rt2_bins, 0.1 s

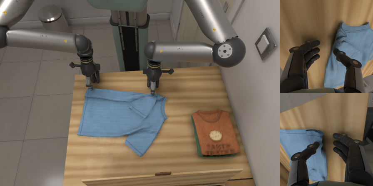R 314 -130 36, 30 3 -95, -95 -8 -30, 38, tips 0 -28 145, 23 26 147, 0 27 147, -23 27 147. L 293 193 33, 29 2 -96, 95 7 29, 37, tips 0 28 145, 23 -26 147, 0 -27 147, -23 -26 147. Base. Camera 791 221 925, -46 -9 -88, -16 99 -2

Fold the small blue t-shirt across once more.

0 124 128 129 127 135 128 178 128 128 128 128 128 128 128 128 128 128 128 128 123 128 129 127 134 128 179 128 128 128 128 128 128 128 128 128 128 128 128 128 128 128
